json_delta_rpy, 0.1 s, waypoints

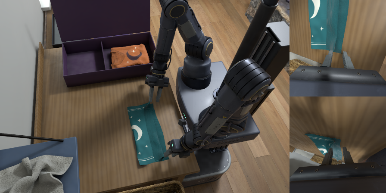R 310 -56 43, 27 63 -73, -94 0 -35, 30. L 307 241 40, 42 -7 -91, -91 1 -42, 30. Base. Camera 530 591 1040, -14 -55 -82, -98 21 3

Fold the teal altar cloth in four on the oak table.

{"right": {"position": {"x": 0.0, "y": -8.1, "z": 18.9}, "rotation": {"roll": -5.3, "pitch": 6.0, "yaw": -1.7}}, "left": {"position": {"x": -4.0, "y": 5.2, "z": 21.6}, "rotation": {"roll": 0.1, "pitch": 2.4, "yaw": 0.5}}}
